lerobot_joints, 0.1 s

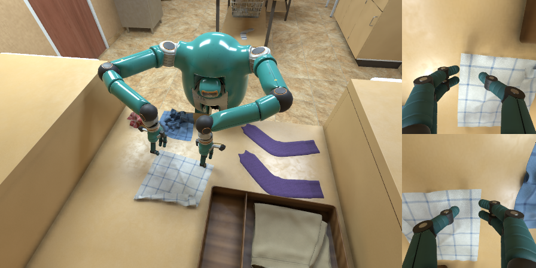R joints 98 63 -82 105 93 -79 -112, 482 -183 62, 3 0 -100, -99 10 -3, 35, tips 0 -27 146, 12 26 147, -12 25 147. L joints 103 42 -83 89 -87 81 63, 507 54 63, 3 0 -100, 99 -11 3, 35, tips 0 27 146, 12 -25 147, -12 -26 147. Torso joints 458. Base. Camera 1015 179 878, -62 -17 -77, -21 98 -5
{"right_j1.pos": 98.3, "right_j2.pos": 63.5, "right_j3.pos": -82.5, "right_j4.pos": 104.5, "right_j5.pos": 93.4, "right_j6.pos": -78.6, "right_j7.pos": -112.0, "right_grip.pos": 28, "right_thumb_x.pos": 0.0, "right_thumb_y.pos": -26.8, "right_thumb_z.pos": 145.8, "right_index_x.pos": 11.5, "right_index_y.pos": 25.5, "right_index_z.pos": 147.1, "right_middle_x.pos": -11.5, "right_middle_y.pos": 25.4, "right_middle_z.pos": 146.8, "left_j1.pos": 103.2, "left_j2.pos": 41.9, "left_j3.pos": -82.6, "left_j4.pos": 89.1, "left_j5.pos": -86.5, "left_j6.pos": 80.8, "left_j7.pos": 62.6, "left_grip.pos": 28, "left_thumb_x.pos": 0.0, "left_thumb_y.pos": 26.7, "left_thumb_z.pos": 145.8, "left_index_x.pos": 11.5, "left_index_y.pos": -25.4, "left_index_z.pos": 146.8, "left_middle_x.pos": -11.5, "left_middle_y.pos": -25.6, "left_middle_z.pos": 147.0, "t1.pos": 457.7, "forward.pos": 0.0, "left.pos": 0.0, "turn_left.pos": 0.0}

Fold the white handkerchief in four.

{"right_j1.pos": 98.1, "right_j2.pos": 63.5, "right_j3.pos": -82.5, "right_j4.pos": 106.0, "right_j5.pos": 94.6, "right_j6.pos": -79.4, "right_j7.pos": -110.7, "right_grip.pos": 28, "right_thumb_x.pos": 0.0, "right_thumb_y.pos": -26.4, "right_thumb_z.pos": 145.8, "right_index_x.pos": 11.5, "right_index_y.pos": 24.8, "right_index_z.pos": 147.0, "right_middle_x.pos": -11.5, "right_middle_y.pos": 25.0, "right_middle_z.pos": 146.7, "left_j1.pos": 103.6, "left_j2.pos": 42.5, "left_j3.pos": -83.7, "left_j4.pos": 90.6, "left_j5.pos": -84.9, "left_j6.pos": 80.6, "left_j7.pos": 63.0, "left_grip.pos": 28, "left_thumb_x.pos": 0.0, "left_thumb_y.pos": 26.8, "left_thumb_z.pos": 145.8, "left_index_x.pos": 11.5, "left_index_y.pos": -24.6, "left_index_z.pos": 146.7, "left_middle_x.pos": -11.5, "left_middle_y.pos": -25.3, "left_middle_z.pos": 146.9, "t1.pos": 457.8, "forward.pos": -0.1, "left.pos": 0.0, "turn_left.pos": 0.0}
